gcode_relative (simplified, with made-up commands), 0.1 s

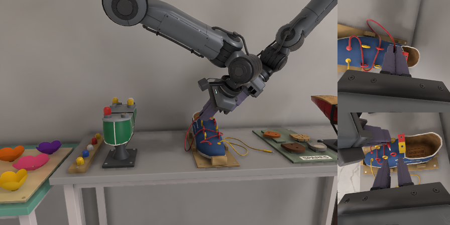R 419 -70 147, -5 69 -72, 100 7 -1, 20. L 395 18 122, 54 39 -74, 81 0 59, 5. Base. Camera -310 172 311, 97 -5 -24, -6 -100 -2

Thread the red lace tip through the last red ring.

T1 G91 G1 X0.0 Y0.0 Z0.0 A0.0 B0.0 C0.2 S19.8
T2 G91 G1 X0.4 Y0.0 Z-0.3 A0.0 B0.0 C0.0 S0.0
